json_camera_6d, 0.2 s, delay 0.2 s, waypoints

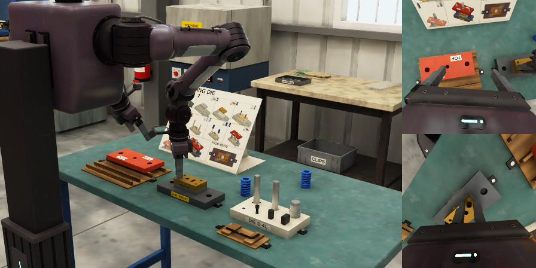R -73 132 1690, 0 95 31, -16 -31 94, 20. L -222 -5 1808, 41 73 55, 58 26 -78, 110. Base. Camera 724, 0 -95 -31
{"right": {"position": [-0.073, 0.132, 1.690], "rotation": [-0.988, 0.049, -0.148, -0.156, -0.305, 0.939], "gripper": 0.020}, "left": {"position": [-0.222, -0.005, 1.808], "rotation": [0.707, -0.633, 0.316, 0.576, 0.256, -0.776], "gripper": 0.110}, "base": [0.000, 0.000, 0.000]}

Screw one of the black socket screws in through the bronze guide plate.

{"right": {"position": [-0.074, 0.133, 1.690], "rotation": [-0.989, 0.048, -0.141, -0.148, -0.306, 0.940], "gripper": 0.000}, "left": {"position": [-0.221, -0.004, 1.807], "rotation": [0.707, -0.633, 0.316, 0.576, 0.256, -0.776], "gripper": 0.110}, "base": [0.000, 0.000, 0.001]}
